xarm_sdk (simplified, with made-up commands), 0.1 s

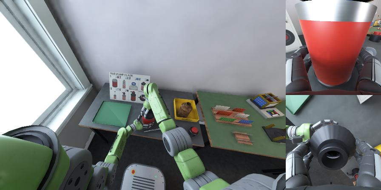R 528 29 180, 1 0 -100, 81 -59 1, 108, tips 20 -63 148, 18 60 147, -18 61 147, -18 -62 147. L 526 30 57, 71 -69 -13, -70 -71 0, 103, tips 18 60 148, 18 -59 147, -18 -59 147, -18 60 147. Base. Camera 110 13 855, 65 10 -75, 16 -99 0
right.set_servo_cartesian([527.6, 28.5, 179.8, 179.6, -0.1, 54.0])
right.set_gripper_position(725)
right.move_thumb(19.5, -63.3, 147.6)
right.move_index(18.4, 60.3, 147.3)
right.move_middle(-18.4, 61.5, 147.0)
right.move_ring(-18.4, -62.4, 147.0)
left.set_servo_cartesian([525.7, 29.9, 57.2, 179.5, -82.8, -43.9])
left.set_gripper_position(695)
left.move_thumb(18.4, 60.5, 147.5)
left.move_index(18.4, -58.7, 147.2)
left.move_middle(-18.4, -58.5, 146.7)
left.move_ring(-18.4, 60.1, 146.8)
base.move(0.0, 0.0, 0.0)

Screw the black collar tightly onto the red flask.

right.set_servo_cartesian([527.8, 28.0, 177.1, 180.0, -0.3, 53.9])
right.set_gripper_position(626)
right.move_thumb(17.7, -22.3, 146.6)
right.move_index(21.4, 1.3, 138.3)
right.move_middle(-15.4, -0.5, 138.0)
right.move_ring(-15.4, 1.6, 138.0)
left.set_servo_cartesian([525.6, 30.0, 57.4, 179.0, -82.8, -43.4])
left.set_gripper_position(594)
left.move_thumb(18.4, 21.1, 145.8)
left.move_index(18.4, 3.3, 134.2)
left.move_middle(-19.4, 1.6, 134.8)
left.move_ring(-18.4, -0.9, 135.9)
base.move(-0.1, 0.1, 0.0)
